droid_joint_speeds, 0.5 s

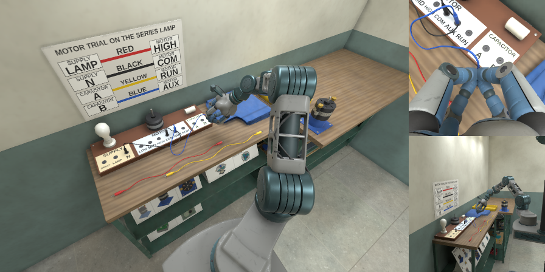R joints 65 -34 40 91 -46 32 85, 621 -199 114, 40 48 -78, 19 -88 -44, 3, tips 0 -8 156, 9 0 155, 0 14 157, -13 0 157. Torso joints 578. Base. Camera 11 128 749, 60 -29 -74, -44 -90 0

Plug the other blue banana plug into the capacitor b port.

[0.17, -0.20, 0.07, 0.32, 0.03, -0.90, 0.14, 1.00, 0.000, 0.000, 0.000, 0.000, 0.000, 0.000, 0.000, 0.000, 0.000, 0.000, 0.000, 0.000, 0.001, 0.000, 0.000, 0.000]
